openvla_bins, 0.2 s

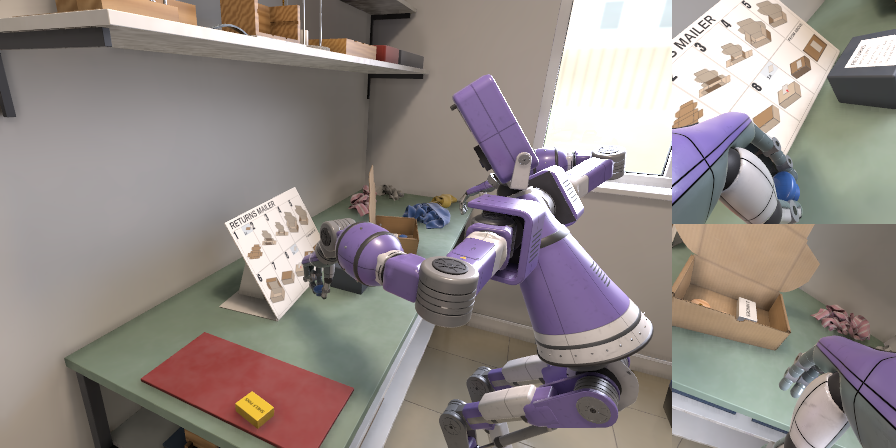R 539 -43 1511, -3 94 33, -80 -22 56, 59, tips 15 10 124, 21 84 125, 4 84 125, -12 84 122. L -41 174 1006, -3 94 33, 54 29 -79, 17, tips 15 -27 124, 24 -59 125, 7 -60 125, -10 -42 58. Base. Camera 1410, 2 -94 -34

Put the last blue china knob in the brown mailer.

128 128 128 128 128 128 158 128 128 128 128 128 128 128 128 128 128 128 128 151 116 157 129 139 133 6 128 128 128 128 128 128 128 128 128 128 128 128 128 128 128
